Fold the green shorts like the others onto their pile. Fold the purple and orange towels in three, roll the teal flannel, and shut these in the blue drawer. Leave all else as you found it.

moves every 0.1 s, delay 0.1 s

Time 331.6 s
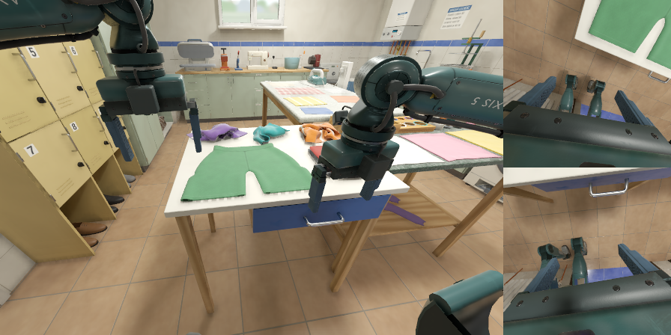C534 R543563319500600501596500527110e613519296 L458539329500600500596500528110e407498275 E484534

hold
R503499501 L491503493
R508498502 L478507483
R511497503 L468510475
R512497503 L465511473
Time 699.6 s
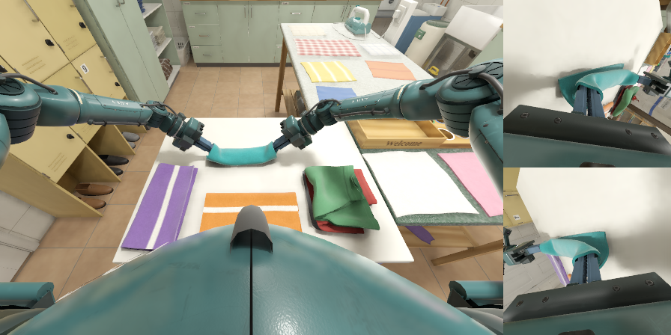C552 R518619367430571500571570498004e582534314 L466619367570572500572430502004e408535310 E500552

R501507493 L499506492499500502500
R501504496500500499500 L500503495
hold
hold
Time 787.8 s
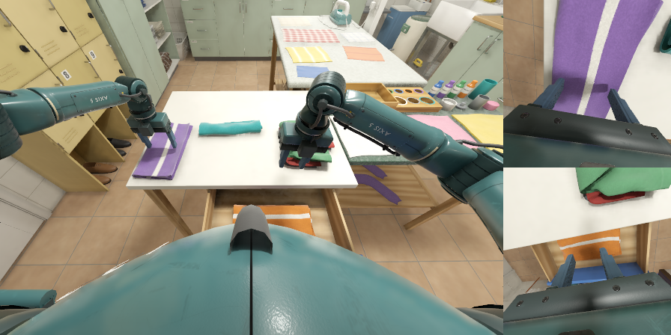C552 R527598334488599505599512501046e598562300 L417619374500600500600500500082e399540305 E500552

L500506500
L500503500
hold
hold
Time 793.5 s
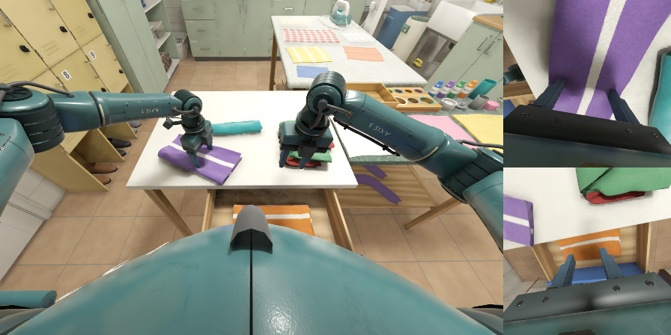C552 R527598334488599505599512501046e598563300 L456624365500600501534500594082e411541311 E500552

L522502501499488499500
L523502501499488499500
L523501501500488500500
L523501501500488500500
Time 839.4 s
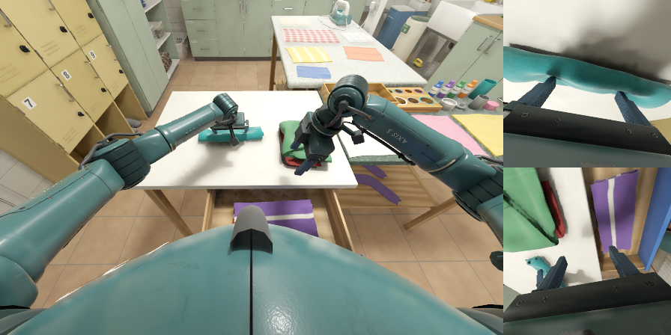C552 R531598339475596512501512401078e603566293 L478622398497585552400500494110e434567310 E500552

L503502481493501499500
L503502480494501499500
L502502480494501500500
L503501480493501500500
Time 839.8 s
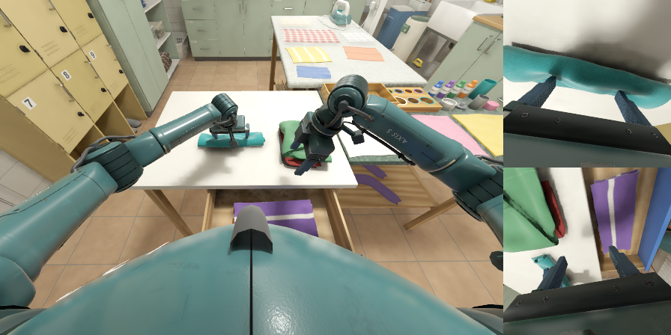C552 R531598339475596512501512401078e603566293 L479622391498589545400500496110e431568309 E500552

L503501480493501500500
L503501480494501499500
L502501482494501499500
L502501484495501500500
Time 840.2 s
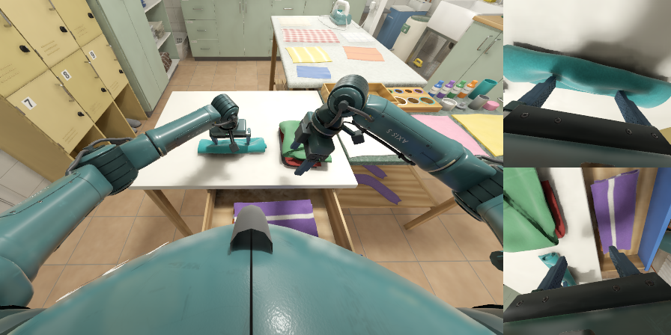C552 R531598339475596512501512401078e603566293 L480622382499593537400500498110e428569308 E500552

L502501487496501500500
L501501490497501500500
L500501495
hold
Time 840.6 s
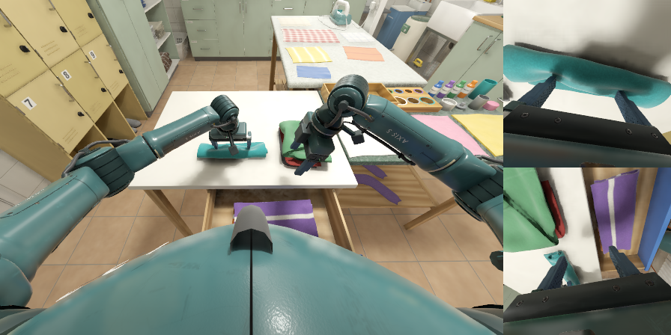C552 R531598339475596512501512401078e603566293 L481622377500595532400500499110e426569308 E500552

hold
R499500501 L501495500499499499500
L500489499498499499500
R498500502 L499482499498498499500
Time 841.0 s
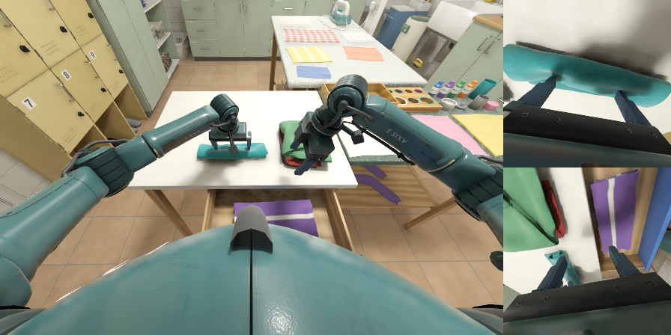C552 R531598340475596512501512401078e603566293 L481621376500595531400501498110e426569308 E500552

R497500503 L498479499497496499500
R495500505 L498482500497492497500
R494500505 L497488500497490496500
R496500504 L497495499498493497500
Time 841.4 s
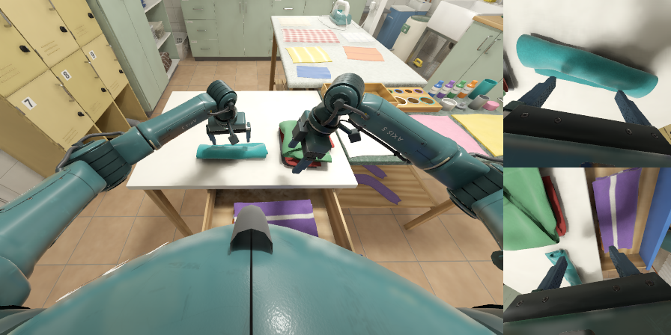C552 R529598341475596512501512401078e602567294 L480614376501596527401503491110e426566309 E500552

hold
R500500500
L500500500
R499500500500500499500 L500500500500499500468
R496501504 L497497499499493498500
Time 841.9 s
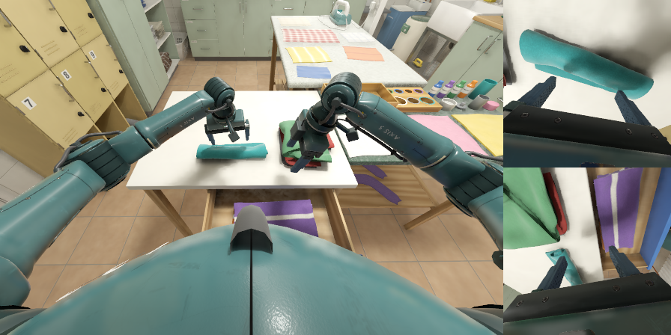C552 R529598342475596512501512401078e601567295 L479613376501597526401505486110e425566309 E500552

R492501507 L493495499498488496500
R489501510499500499500 L490494499497485494500
R488501511 L489495498497484494500
R487502512500501499500 L489496498497484494500
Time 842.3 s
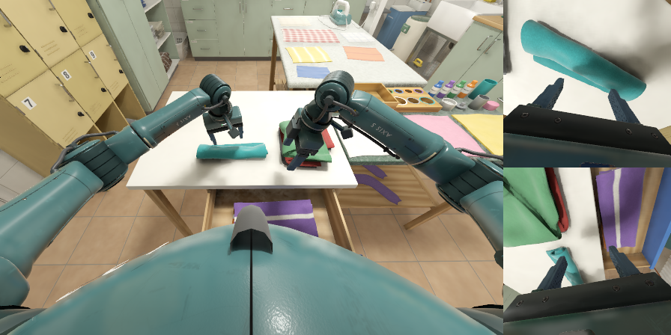C552 R526598344477597511501512401078e597566298 L477611375503597524404509472079e424566309 E500552

R486502512500501499500 L488496498497484495500
R486502513500500499500 L487496498497484495500
R486502513500500499500e482501509 L487497498497484494500
R487502514500500499500e482501509 L487498498497484494500
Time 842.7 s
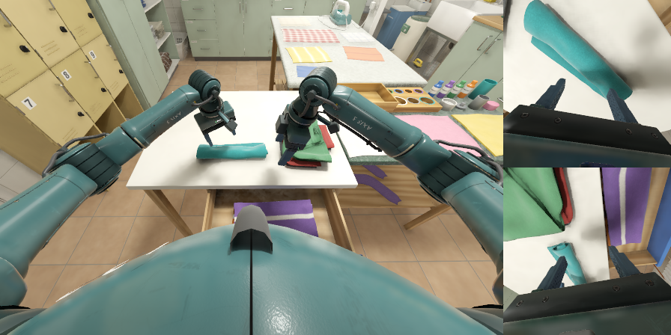C552 R520599349478597511500511401078e590566302 L472609374505598521415515450078e421567307 E500552

R487502513500500499500 L488499498497484494500
R487502513 L490499499497485494500
R488503513500500499500 L491500499497484495500
R488504513 L491500498496484496500
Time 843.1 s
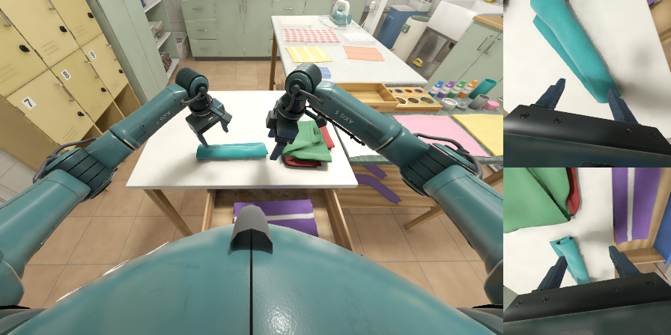C552 R515600355479597511501511401078e583566306 L467608374510598519430520431078e417569305 E500552

R488504513 L492500498496484496500
R488504514 L492500498496484496500
R488505516 L492501498496484496500
R488507516500500499500 L492502498496484496500
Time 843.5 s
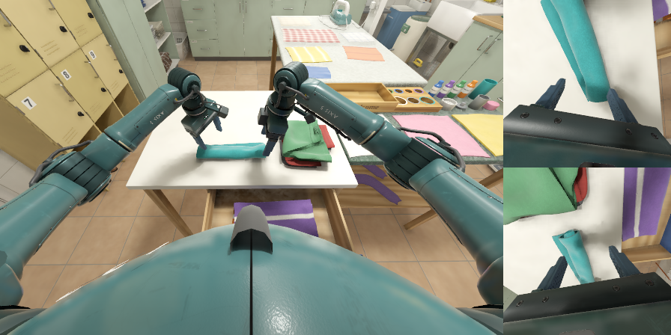C552 R510601361480598510501510401078e576564309 L464608373512598516449520416078e416570304 E500552

R488508516 L492502498496484496500
R488508515 L493502498496484496500
R489509514 L494502498496484496500
R491510511 L495502498496484496500
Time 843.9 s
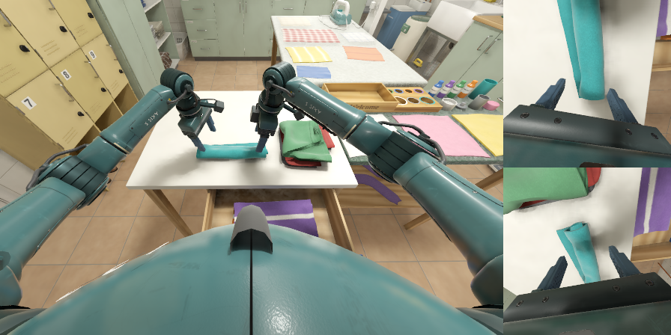C552 R505604368481598510501510401078e568563312 L461609372514598513471517406078e414571303 E500552

R493511510 L496503499496484496500e502506497
R495512507500499499500 L498503499496485496500e503507497
R497514504 L499505499496487497500
R499518502 L499511499498492498500
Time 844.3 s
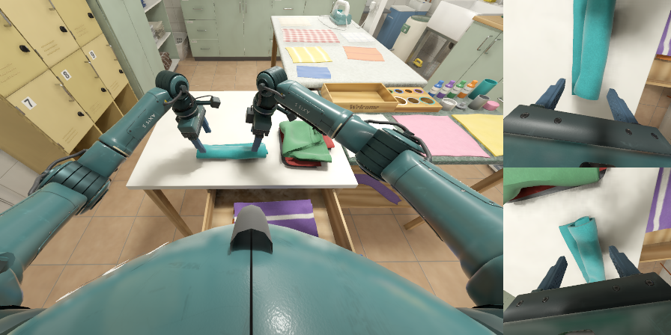C552 R502609372482598510501510401078e562562313 L459610372517598511495512401078e414574301 E500552

R500523500 L500518500
R500526500 L500524500
R500525500 L500527500500500500500
R500521500 L500524500
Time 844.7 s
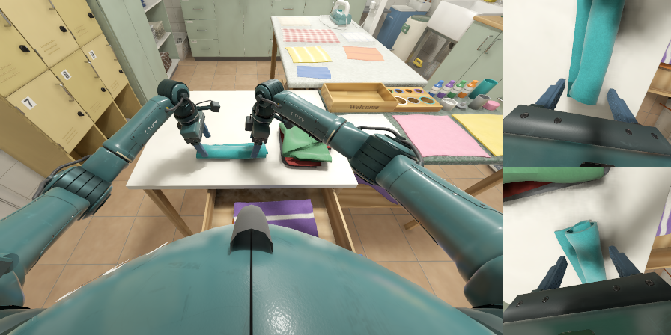C552 R502618372482598509502510401078e561565311 L459617371518598511502510401078e415576300 E500552

R500515500 L500517500
R500508500 L500509500
hold
hold
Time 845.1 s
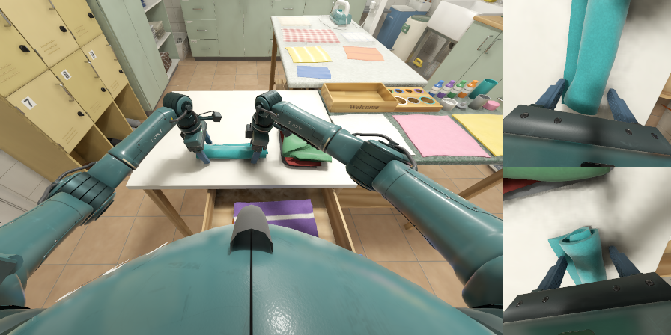C552 R502625372482598509502510401078e560568310 L459624371518598511502510401078e416578298 E500552

hold
R500500500501500500482 L500499500500500500482
hold
L500499500500500501500
L500499500
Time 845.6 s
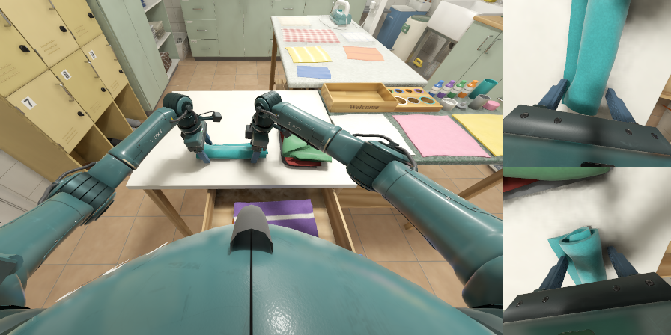C552 R502625372482598510502511401070e560568310 L459624371518598511502510401068e416578298 E500552

hold
hold
hold
hold
R500500497503501500485 L499500497504500500490
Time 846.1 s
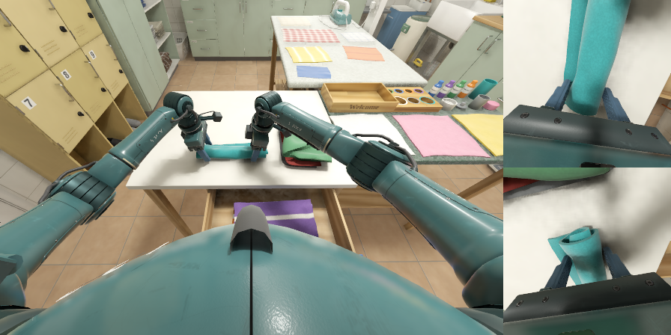C552 R502625372482598510502511401060e560568310 L459624371517598511502510401060e416578299 E500552

R501501494505501500500 L499501494506500499490
R501501495504500500500 L499501494504500499490
L500500498502500500493
hold
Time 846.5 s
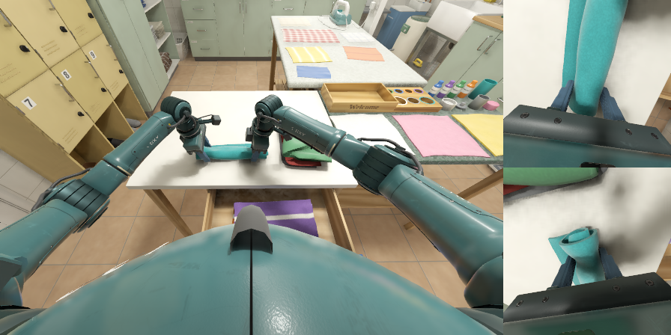C552 R502625371482597515502516401045e564569309 L459624370518597516502516401044e413580296 E500552

hold
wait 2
R500500497505500500490 L501500496503500500490
R500500494508500501490 L501499493507500500490
R500500494506500501490 L500499494506500500495
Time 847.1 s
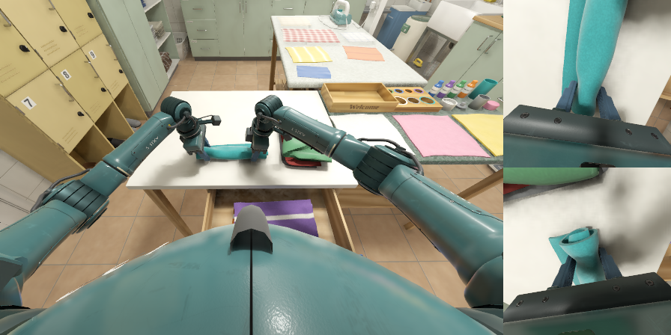C552 R502625370482597518502518402040e565570309 L459624369518597518502518402034e412581294 E500552

hold
hold
hold
hold
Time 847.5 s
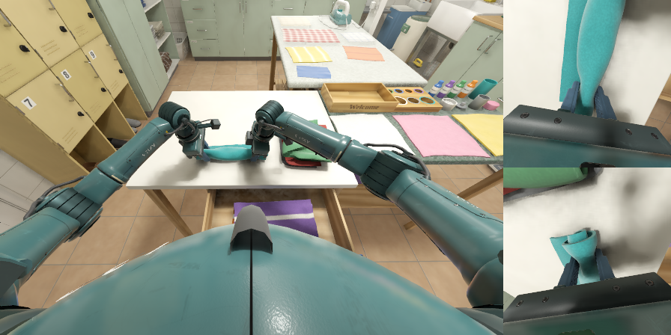C552 R502625369481595523502524403031e568571307 L459624368518596523502523403029e410582292 E500552

hold
hold
R500500500500500500493 L500500500500500500494
hold
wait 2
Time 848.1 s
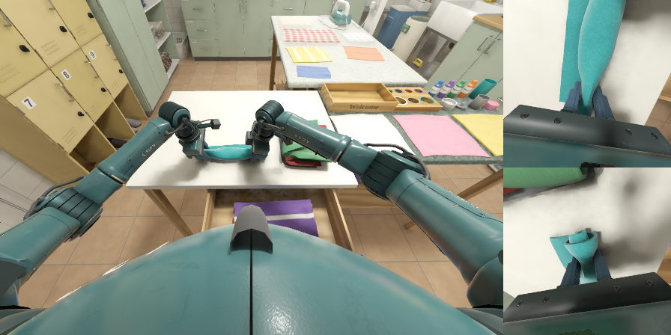C552 R501625369481595523502523403024e568571308 L459624368518596523502523403024e410582292 E500552

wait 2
R500497499 L500498500
R500494498499500499500 L500495499499500500500
R500490497 L500490497
R500488495498500499500e500498501 L500487496498500500500
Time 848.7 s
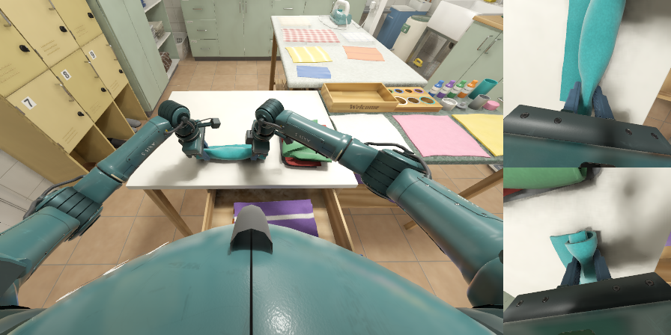C552 R502623368482596522502523403024e568571308 L459623367518596522502522403024e410582292 E500552

R501485494497500500500e501498501 L500486495497500500500
R500485492497500500500 L500485493497500500500
R501485492497500500500 L500486491497501500500
R501485490497500500500 L501486491497501500500
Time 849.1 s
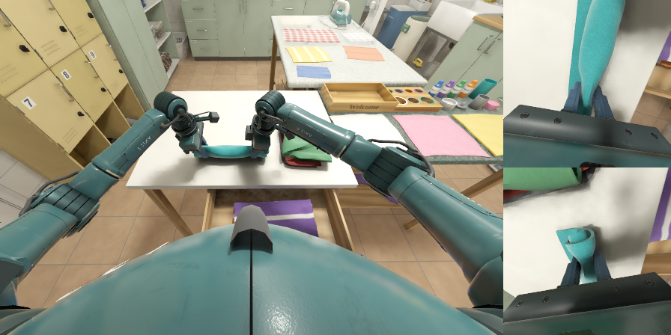C552 R502617365482597519502519402024e569570308 L459616365518597519502519402024e409580293 E500552

R502486489497501500500 L502486490497500500500
R503487488497501500500 L503486489497500500500
R503488488497500500500 L503488488497501500500
R503490489497500499500 L503490489497501501500
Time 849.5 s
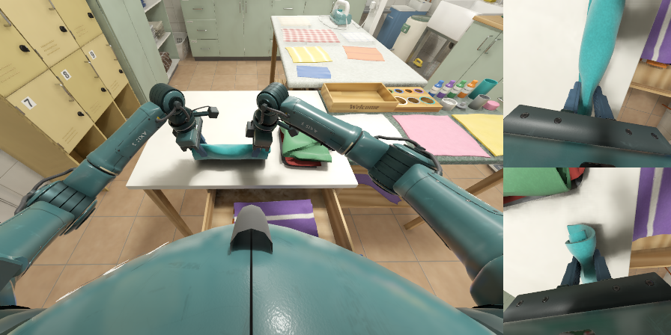C552 R503611361482597515501515401024e571568309 L460611361518597515501515401024e408579294 E500552

R503493490 L502493491
R502495493498500500500 L502495493498500500500
R501498496
R500499499
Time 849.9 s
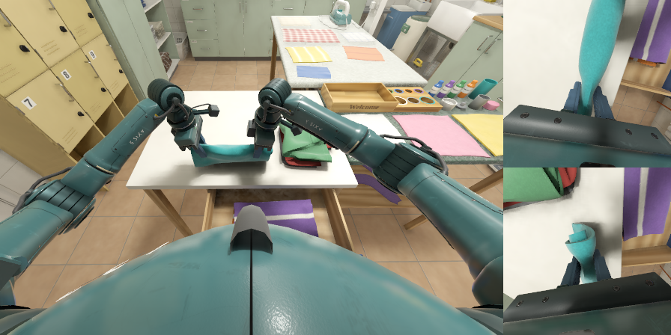C552 R504608357482598512501512401024e573568309 L461608357518598512501512401024e407578294 E500552

hold
hold
hold
hold
